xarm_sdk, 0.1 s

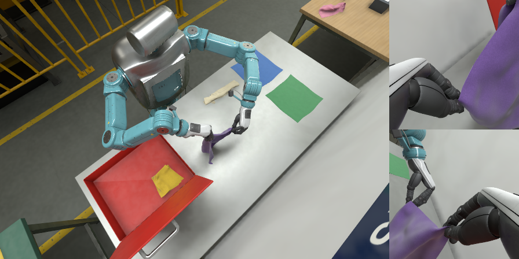R 603 -73 311, 19 21 -96, 66 70 28, 0, tips 16 48 123, 23 55 127, 4 44 124. L 625 80 192, -12 -44 -89, -90 43 -9, 0, tips 12 -42 125, 21 -48 125, 6 -50 127. Base. Camera 800 -259 1039, -33 21 -92, 62 78 -4
right.set_servo_cartesian([603.1, -73.2, 310.9, 163.5, -0.2, 136.8])
right.set_gripper_position(0)
right.move_thumb(15.9, 47.7, 123.3)
right.move_index(22.6, 54.7, 126.7)
right.move_middle(3.9, 43.5, 123.7)
left.set_servo_cartesian([625.1, 79.8, 192.1, -174.1, -26.5, -118.2])
left.set_gripper_position(0)
left.move_thumb(12.1, -42.2, 124.7)
left.move_index(21.0, -48.1, 124.9)
left.move_middle(6.1, -50.2, 126.9)
base.move(0.0, 0.0, 0.0)

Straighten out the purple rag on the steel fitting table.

right.set_servo_cartesian([614.5, -73.8, 306.1, 164.0, 0.1, 129.8])
right.set_gripper_position(2)
right.move_thumb(18.6, 73.6, 109.6)
right.move_index(19.1, 31.0, 115.9)
right.move_middle(5.1, 37.3, 119.5)
left.set_servo_cartesian([635.9, 89.0, 205.6, -173.4, -21.5, -115.1])
left.move_thumb(18.4, -74.2, 108.7)
left.move_index(18.8, -28.0, 114.5)
left.move_middle(5.0, -37.6, 119.6)
